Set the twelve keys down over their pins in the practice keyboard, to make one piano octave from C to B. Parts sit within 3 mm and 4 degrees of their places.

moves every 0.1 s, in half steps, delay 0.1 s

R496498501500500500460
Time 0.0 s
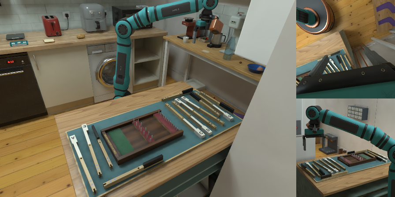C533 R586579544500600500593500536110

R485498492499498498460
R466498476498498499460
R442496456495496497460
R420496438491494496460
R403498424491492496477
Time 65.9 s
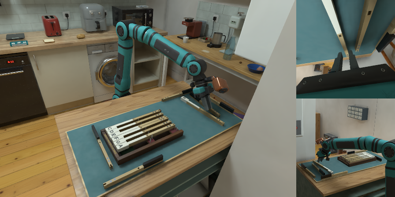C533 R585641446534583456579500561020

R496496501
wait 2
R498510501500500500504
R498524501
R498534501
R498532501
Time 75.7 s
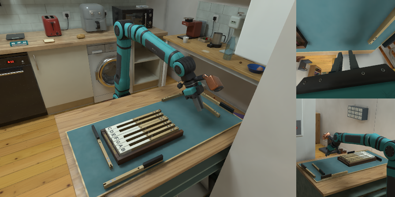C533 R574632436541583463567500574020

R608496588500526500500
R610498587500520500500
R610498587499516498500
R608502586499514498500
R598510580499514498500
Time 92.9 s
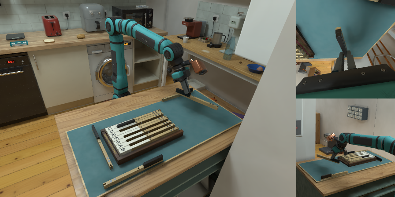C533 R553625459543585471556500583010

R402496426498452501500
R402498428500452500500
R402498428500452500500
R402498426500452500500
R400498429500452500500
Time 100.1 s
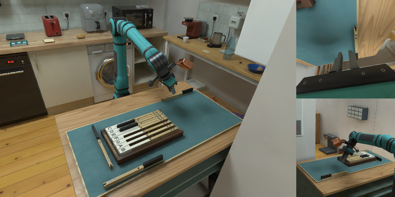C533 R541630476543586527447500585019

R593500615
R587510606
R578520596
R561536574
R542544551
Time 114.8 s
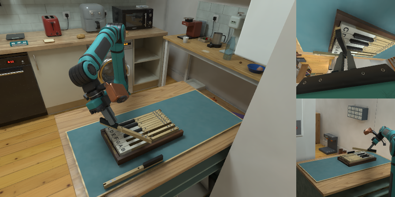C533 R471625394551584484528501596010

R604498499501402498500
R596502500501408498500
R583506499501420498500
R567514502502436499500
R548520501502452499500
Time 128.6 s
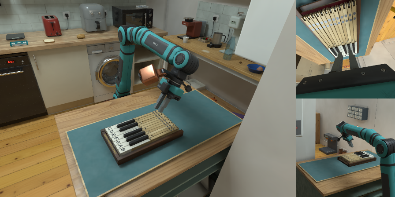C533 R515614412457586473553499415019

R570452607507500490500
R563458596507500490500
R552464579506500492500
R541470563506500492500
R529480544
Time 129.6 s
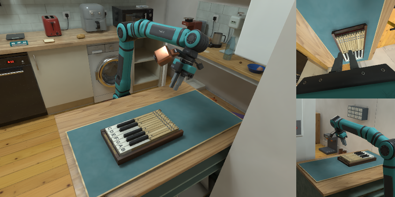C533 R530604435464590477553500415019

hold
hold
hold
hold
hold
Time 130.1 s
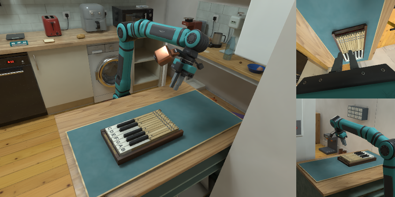C533 R531604435464590478553500415019

hold
hold
hold
hold
hold
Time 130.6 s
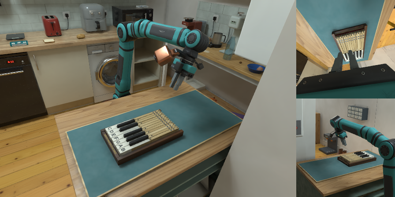C533 R531604435464590478553500415019

done
